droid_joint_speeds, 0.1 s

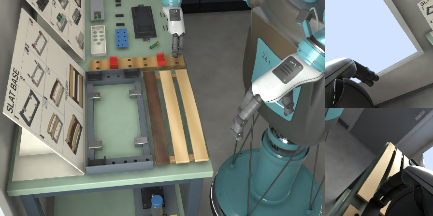R joints 86 108 -86 140 111 -51 -45, 300 -312 79, -1 0 -100, 39 92 -1, 41, tips 15 19 124, 21 75 125, 4 76 125. L joints 118 53 -50 105 83 -115 46, 468 289 397, 0 0 -100, -100 0 0, 96, tips 15 12 123, 21 -106 124, 4 -106 125. Torso joints 229. Base. Camera 876 658 961, -33 -61 -72, -89 46 2

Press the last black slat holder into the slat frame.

[-0.15, -0.83, 0.30, 0.21, -1.44, 0.21, 2.46, 0.72, 0.000, 0.000, 0.000, 0.000, 0.000, 0.000, 0.000, 0.000, 0.000, 0.00, 0.00, 0.00, 0.00, 0.00, 0.00, 0.00, 0.00, 0.000, 0.000, 0.000, 0.000, 0.000, 0.000, 0.000, 0.000, 0.000, 0.000, 0.000, 0.000, 0.00]
